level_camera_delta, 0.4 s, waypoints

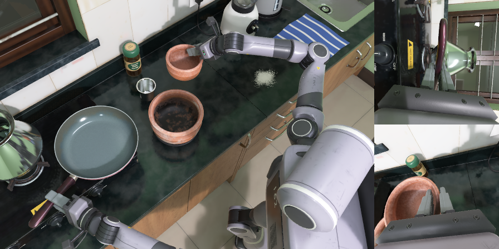R 55 987 907, -61 66 43, 67 13 73, 20. L -369 1011 331, -87 11 47, 0 -97 24, 16. Camera 1196, 3 86 51, 100 -3 0

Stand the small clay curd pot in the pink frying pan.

R402456399500483501481 L500500500500500499484
